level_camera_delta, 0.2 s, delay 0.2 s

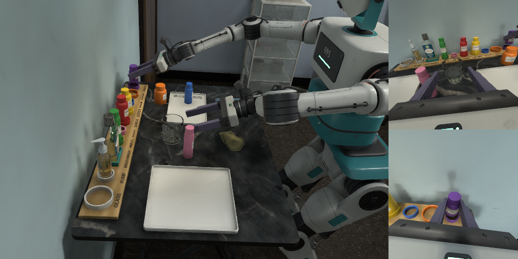R -227 625 1316, -88 47 3, 4 1 100, 37. L 25 624 962, -94 35 0, -1 0 100, 92. Base. Camera 710, 4 56 82, 100 -7 0

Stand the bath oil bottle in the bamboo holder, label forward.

R496506505500499500490 L500507500499500501500 B500500500
